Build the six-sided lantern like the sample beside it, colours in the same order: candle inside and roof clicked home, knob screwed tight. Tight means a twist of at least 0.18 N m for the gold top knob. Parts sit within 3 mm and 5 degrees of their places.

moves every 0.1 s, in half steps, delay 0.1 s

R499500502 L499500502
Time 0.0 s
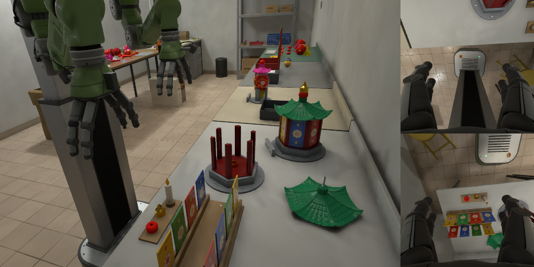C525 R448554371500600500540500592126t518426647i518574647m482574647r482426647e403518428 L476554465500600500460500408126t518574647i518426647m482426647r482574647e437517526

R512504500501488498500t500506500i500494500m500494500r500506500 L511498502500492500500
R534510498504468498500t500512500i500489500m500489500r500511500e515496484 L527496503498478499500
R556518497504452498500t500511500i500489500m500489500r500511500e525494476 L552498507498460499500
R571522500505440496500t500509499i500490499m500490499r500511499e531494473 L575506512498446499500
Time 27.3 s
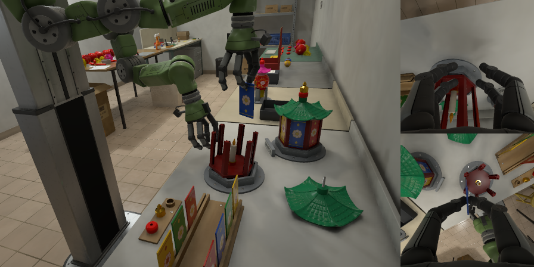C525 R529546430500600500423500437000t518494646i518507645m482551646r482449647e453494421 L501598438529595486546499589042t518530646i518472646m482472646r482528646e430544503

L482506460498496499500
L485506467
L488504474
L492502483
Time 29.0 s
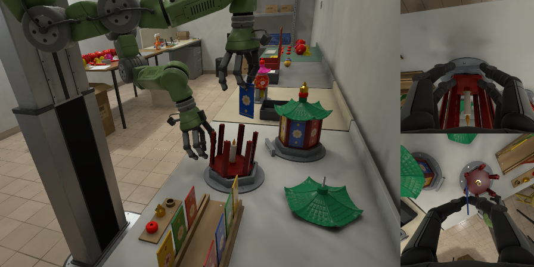C525 R529546430500600500423500437000t518494646i518507645m482551646r482449647e453494421 L499599428529595486544500590044t518530647i518470646m482470646r482529646e433544497

L504500493498496499500
L502500494500492500500
L500500493500492500500
L500502493500492500500
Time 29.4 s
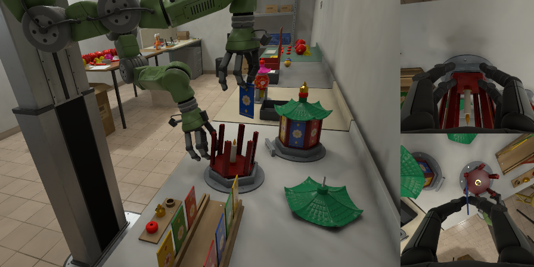C525 R529545430500600500423500437000t518494646i518507645m482551646r482449647e453494421 L500600427530595487540500592044t518530647i518470646m482470646r482529646e434544496

L500502493500492500500
L500502493500492500500
L500502493500494500500
L500500496500494500500
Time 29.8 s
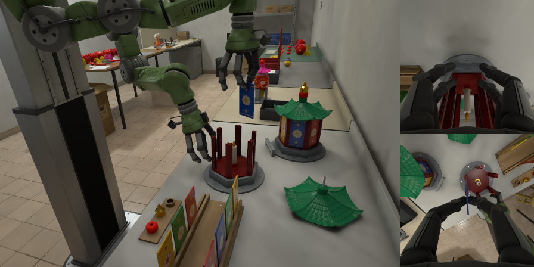C525 R529546430500600500423500437000t518494646i518507645m482551646r482449647e453494421 L500601425530595489534500594044t518530647i518470646m482470646r482530646e435543494

hold
L499498497500498500500r500500501
hold
L501500498
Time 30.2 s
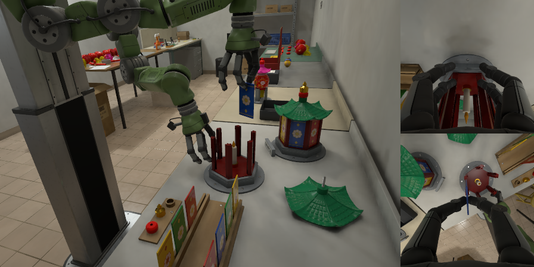C525 R529546430500600500423500437000t518494646i518507645m482551646r482449647e453494421 L500601425530595490532500595044t518530647i518470646m482470646r482530647e435543494

L500502500r500499500
L498504499m500500501
L497508501
L497508501
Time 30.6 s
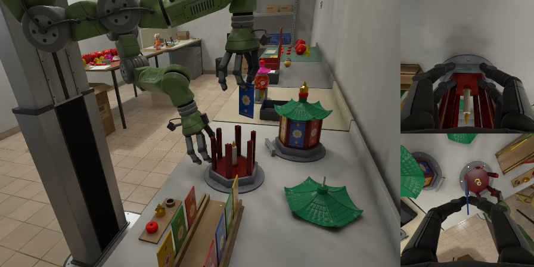C525 R529545430500600500423500437000t518494646i518507645m482551646r482449647e453494421 L500602425531595490532500595044t518530647i518470646m482470647r482530647e435543494

L496506502
L494506501
L493506503
L493504503
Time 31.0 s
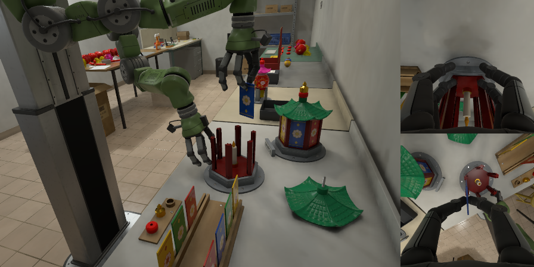C525 R529546430500600500423500437000t518494646i518507645m482551646r482449647e453494421 L500603425530595490532500595044t518530647i518470646m482470647r482530647e435544494

L491500504
L488500504
L486500503
L489498502
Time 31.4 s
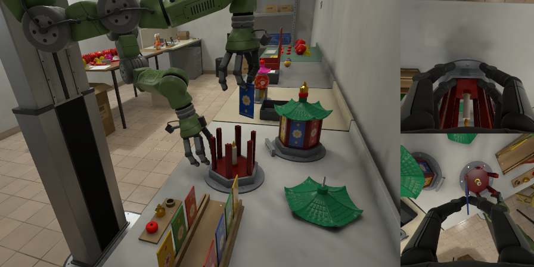C525 R529546430500600500423500437000t518494646i518507645m482551646r482449647e453494421 L498604426530595490532500595044t518530647i518470646m482470647r482530647e434544496

hold
L497498501
L497500501
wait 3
L503492521501504503500
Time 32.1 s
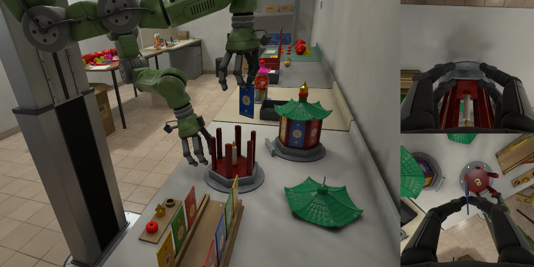C525 R529546430500600500423500437000t518494646i518507645m482551646r482449647e453494421 L497603427530595489533500594044t518530647i518470646m482470647r482530647e433544496

R497500501 L510486544504508505500
R499508502 L518486558506510509500
R498514503 L525484565507512511500
R498518503 L542486579507514511500
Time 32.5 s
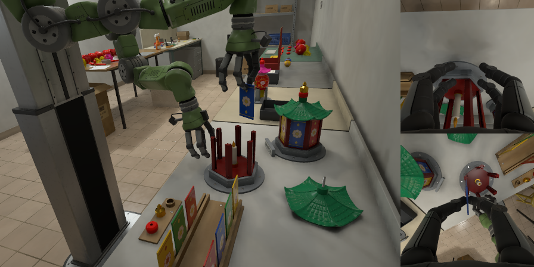C525 R529547430500600500423500437000t518494646i518507645m482551646r482449647e453495421 L501601438524597491539499592044t518530647i518470646m482470647r482530647e433544500

R499520502498502499500 L561488591509514513500
R499520502 L573488594509514513500
R499518502 L578480590507512511500
R497516501 L575470590507512511500
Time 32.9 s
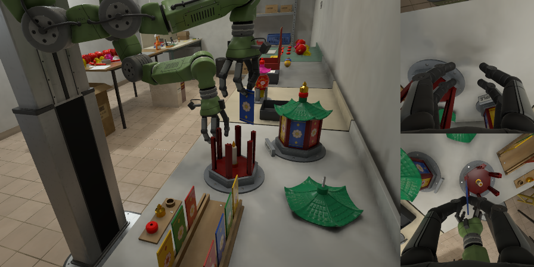C525 R529552430500600499422500437000t518494646i518507645m482551646r482449647e453497421 L515598457514599493549499587044t518530647i518470646m482470647r482530647e439542499

R497512501 L570458591506510509500
R497508501 L564446593505508508500
R497504501 L561440591504506505500
L557436590505504503500
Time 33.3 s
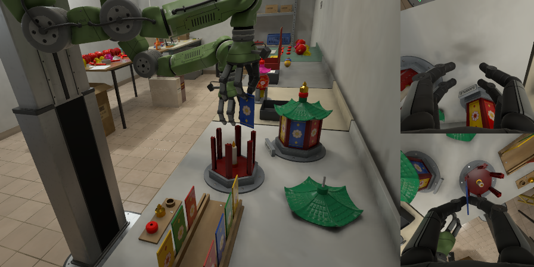C525 R529554431500600499422500437000t518494646i518507645m482551646r482449647e453499421 L531586480507600495555501583044t518530647i518470646m482470647r482530647e451538500

R496502500 L553432588503502502500
L550434581
L543440574
L533454556
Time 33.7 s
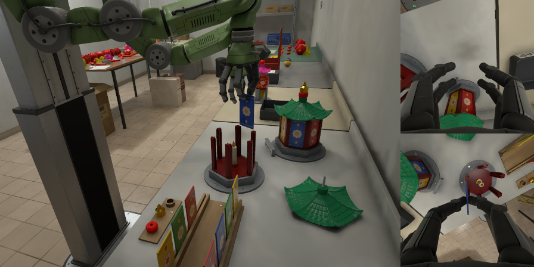C525 R529554431500600499422500437000t518494646i518507645m482551646r482449647e452499421 L541573497506600495555501583044t518530647i518470646m482470647r482530647e462531504

L521468537
L508482517
L500492504
hold
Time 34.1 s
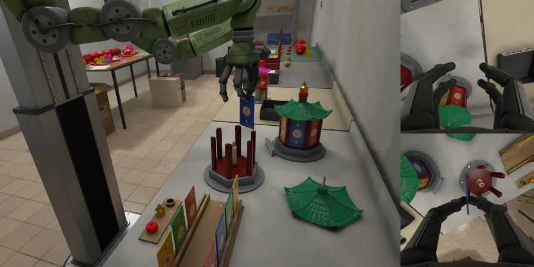C525 R529554431500600499422500437000t518494646i518507645m482551646r482449647e452499421 L544570501506600496555500583044t518530647i518470646m482470647r482530647e465529506

hold
hold
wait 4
R496502500
R494506498
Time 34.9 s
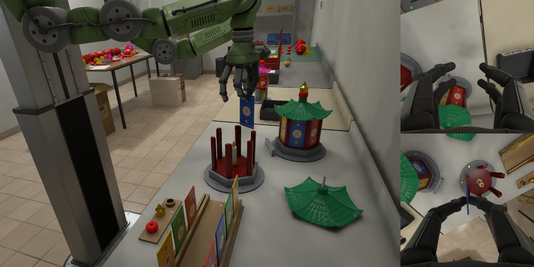C525 R529555431500600499422500437000t518494646i518507645m482551646r482449647e452499421 L544570500506600496555500583044t518530647i518470646m482470647r482530647e465529506

R496508500
R496508500
R496510500
R497510498
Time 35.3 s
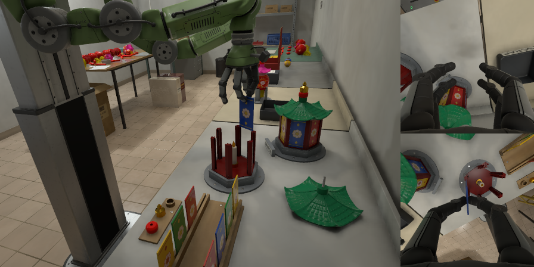C525 R529557431500600499422500437000t518494646i518507645m482551646r482449647e452500421 L544570500506600496555500583044t518530647i518470646m482470647r482530647e465529506

R498506499
hold
hold
hold
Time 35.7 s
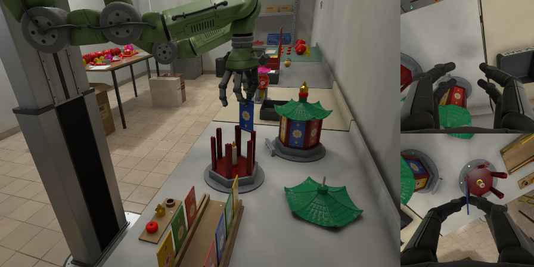C525 R529558431500600499422500437000t518494646i518507645m482551646r482449647e452501421 L544570500506600496555500583044t518530647i518470646m482470647r482530647e465529506

R497516498
R497534498
R497556498
R498568499
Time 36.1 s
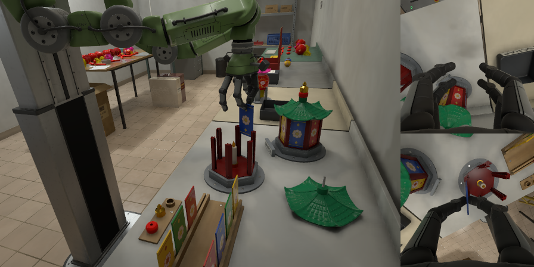C525 R529565431500600499422499437000t518494646i518507645m482551646r482449647e452504421 L543570500506600496555500583044t518530647i518470646m482470647r482530647e465529506

R498572499
R498566499
R497554498
R498536499
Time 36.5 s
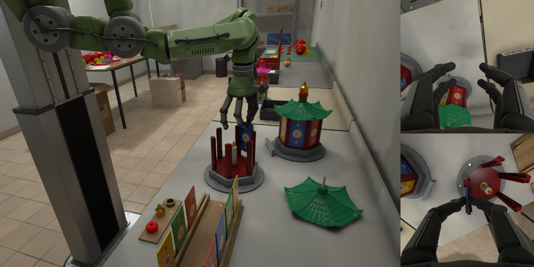C525 R529579431499600499422499437000t518494646i518507645m482551646r482449647e453510421 L544570501506600496555500583044t518530647i518470646m482470647r482530647e465529506

R498522499
R497514498
R497506498
hold
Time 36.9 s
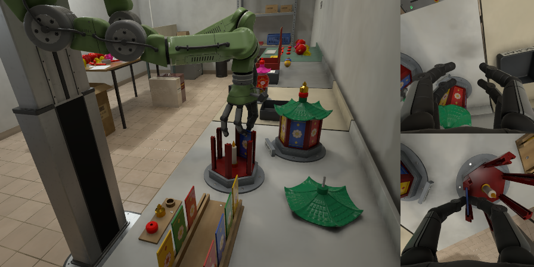C525 R529583431500600499422500437000t518494646i518507645m482551646r482449647e453511421 L543570501506600496555500583044t518530647i518470646m482470647r482530647e465529506

hold
Rt500482500i500510499
Rt500483499i500509499
Rt500485497i500509498
Rt500492500i500512500
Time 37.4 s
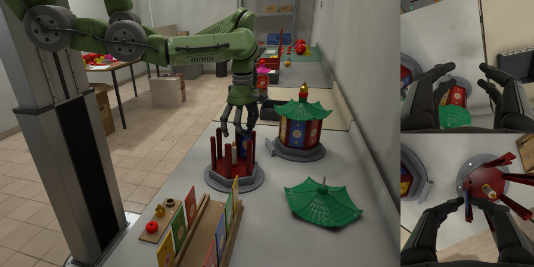C525 R529583431500600499422500437020t518479644i518514644m482551646r482449647e453511421 L544570500506600496555500583044t518530647i518470646m482470647r482530647e465529506

Rt500500502i500506502
Rt500502503i500503503
Rt501504501
hold
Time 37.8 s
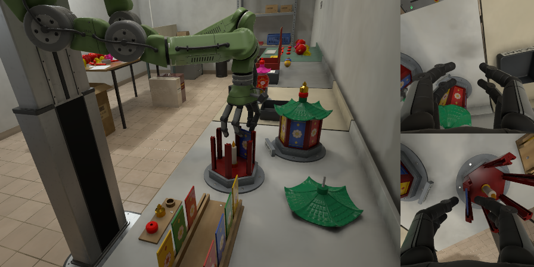C525 R529583431500600499422500437025t518479646i518520646m482551646r482449647e453511421 L544570500506600496555500583044t518530647i518470646m482470647r482530647e465529506

hold
Rt500501500
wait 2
R497476498
R494450494e499478497 Le503502499
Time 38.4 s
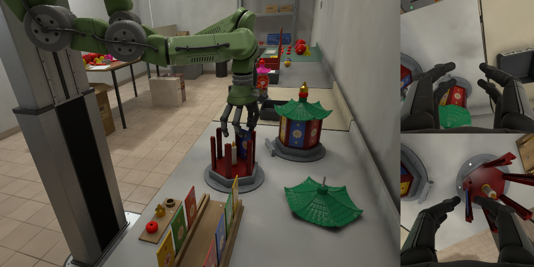C525 R529582431500600499422500437023t519481646i518520647m482551646r482449647e452511421 L544570500506600496555500583044t518530647i518470646m482470647r482530647e465529506

R486434481500512500500
R472436461500524500500
R455456429500534500500
R437478401502542501500
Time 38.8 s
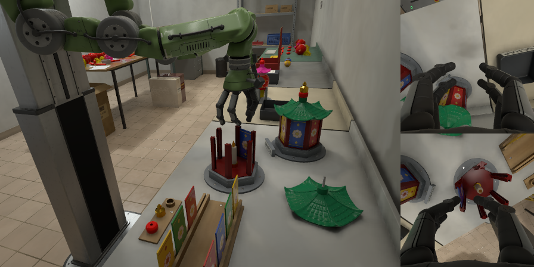C525 R522569420501600500412501453023t519481646i518520647m482551646r482449647e446509417 L544570501506600496555500583044t518530647i518470646m482470647r482530647e465529506

R428494386501546503500
R425502379499548502500
R425510379499548502500
R425516382499548502500
